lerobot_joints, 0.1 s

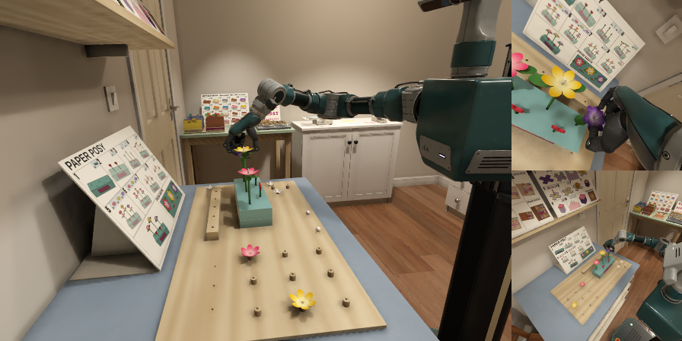R joints 80 55 -69 103 64 -74 36, 601 -192 160, 0 -2 -100, 98 18 -1, 22, tips 16 21 106, 17 73 108, 6 43 74, -10 40 65, -22 39 59. Torso joints 615. Base. Camera 490 691 404, 7 -94 -32, -100 -7 -3
{"j1.pos": 79.6, "j2.pos": 54.6, "j3.pos": -69.1, "j4.pos": 102.7, "j5.pos": 64.3, "j6.pos": -74.1, "j7.pos": 36.5, "grip.pos": 23, "thumb_x.pos": 16.2, "thumb_y.pos": 20.9, "thumb_z.pos": 106.4, "index_x.pos": 16.5, "index_y.pos": 72.7, "index_z.pos": 107.6, "middle_x.pos": 6.4, "middle_y.pos": 43.1, "middle_z.pos": 74.3, "ring_x.pos": -9.6, "ring_y.pos": 40.2, "ring_z.pos": 65.1, "little_x.pos": -21.5, "little_y.pos": 39.4, "little_z.pos": 59.0, "t1.pos": 615.3, "forward.pos": 0.0, "left.pos": 0.0, "turn_left.pos": 0.0}

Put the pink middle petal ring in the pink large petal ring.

{"j1.pos": 79.6, "j2.pos": 54.6, "j3.pos": -69.1, "j4.pos": 102.7, "j5.pos": 64.3, "j6.pos": -74.1, "j7.pos": 36.4, "grip.pos": 23, "thumb_x.pos": 16.5, "thumb_y.pos": 21.2, "thumb_z.pos": 106.4, "index_x.pos": 16.2, "index_y.pos": 73.0, "index_z.pos": 107.6, "middle_x.pos": 6.4, "middle_y.pos": 43.2, "middle_z.pos": 73.9, "ring_x.pos": -9.6, "ring_y.pos": 40.2, "ring_z.pos": 65.9, "little_x.pos": -21.4, "little_y.pos": 39.5, "little_z.pos": 59.1, "t1.pos": 615.3, "forward.pos": 0.0, "left.pos": 0.0, "turn_left.pos": 0.0}
